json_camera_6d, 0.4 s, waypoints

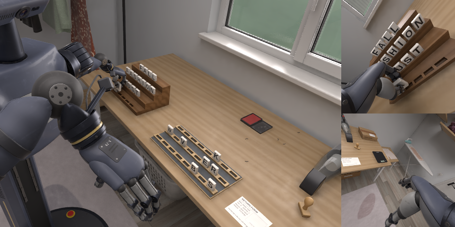R -84 150 508, -7 81 58, 93 27 -26, 96, tips 15 -12 123, 21 106 124, 4 106 125, -13 107 122, -28 104 102. L -302 -165 1577, -16 70 70, -80 32 -51, 7, tips 15 -36 124, 24 -59 125, 5 -58 125, -10 -43 56, -22 -41 51. Base. Camera 1646, 8 -81 -58
{"right": {"position": [-0.084, 0.150, 0.508], "rotation": [0.364, -0.516, 0.776, 0.928, 0.268, -0.257], "gripper": 0.096, "thumb": [0.015, -0.012, 0.123], "index": [0.021, 0.106, 0.124], "middle": [0.004, 0.106, 0.125], "ring": [-0.013, 0.107, 0.122], "little": [-0.028, 0.104, 0.102]}, "left": {"position": [-0.302, -0.165, 1.577], "rotation": [0.574, 0.641, -0.510, -0.803, 0.316, -0.506], "gripper": 0.007, "thumb": [0.015, -0.036, 0.124], "index": [0.024, -0.059, 0.125], "middle": [0.005, -0.058, 0.125], "ring": [-0.010, -0.043, 0.056], "little": [-0.022, -0.041, 0.051]}, "base": [0.000, 0.000, 0.000]}

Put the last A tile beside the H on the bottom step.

{"right": {"position": [-0.083, 0.151, 0.509], "rotation": [0.364, -0.516, 0.776, 0.928, 0.268, -0.257], "gripper": 0.096, "thumb": [0.015, -0.012, 0.123], "index": [0.021, 0.106, 0.124], "middle": [0.004, 0.106, 0.125], "ring": [-0.013, 0.107, 0.122], "little": [-0.028, 0.104, 0.102]}, "left": {"position": [-0.303, -0.159, 1.582], "rotation": [0.574, 0.643, -0.507, -0.802, 0.317, -0.506], "gripper": 0.000, "thumb": [0.014, -0.048, 0.120], "index": [0.022, -0.054, 0.123], "middle": [0.006, -0.050, 0.122], "ring": [-0.010, -0.044, 0.055], "little": [-0.021, -0.041, 0.051]}, "base": [0.000, 0.000, 0.000]}
